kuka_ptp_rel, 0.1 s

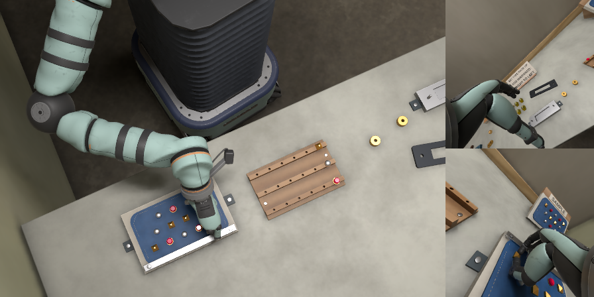R joints 41 59 -37 105 56 -89 91, 559 -313 19, 5 -2 -100, 95 -31 5, 2, tips 15 29 91, 15 50 92, 6 38 53. L joints 77 82 -37 118 112 -107 88, 495 265 295, 0 0 -100, -100 0 0, 81, tips 13 10 103, 18 -89 104, 3 -90 105. Torso joints 220. Base. Camera 702 -375 1265, -21 13 -97, 54 84 0

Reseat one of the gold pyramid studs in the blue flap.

R: PTP_REL {A1 -0.04, A2 0.02, A3 0.01, A4 0.07, A5 -0.02, A6 -0.02, A7 0.04}
R: GRIP(0.0)
L: PTP_REL {A1 -0.03, A2 0.06, A3 0.03, A4 0.08, A5 0.01, A6 0.03, A7 0.02}
